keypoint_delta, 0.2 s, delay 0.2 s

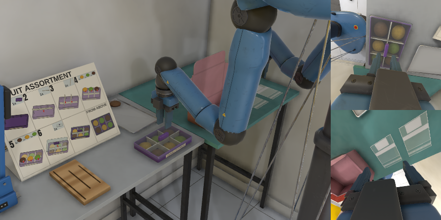R 423 722 1562, 0 100 0, 89 0 45, 94. L 14 746 1190, 0 100 0, -73 0 69, 30. Base. Camera 849, 1 50 86, 100 -3 0

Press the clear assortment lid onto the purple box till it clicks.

R500500500 L481499495482501524519501476 B500500500
